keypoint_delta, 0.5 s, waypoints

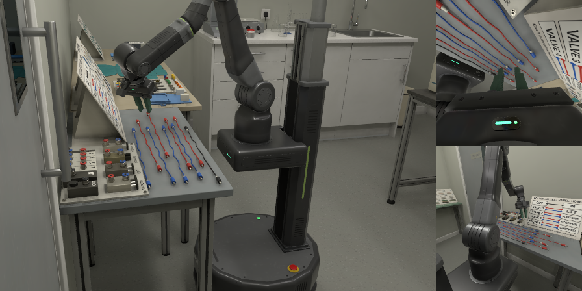R -247 464 1481, 15 90 42, -94 0 34, 23. Base. Camera 590, 1 38 93, 100 -4 0

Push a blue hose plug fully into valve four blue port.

R494568486442448594430448550 B500500500
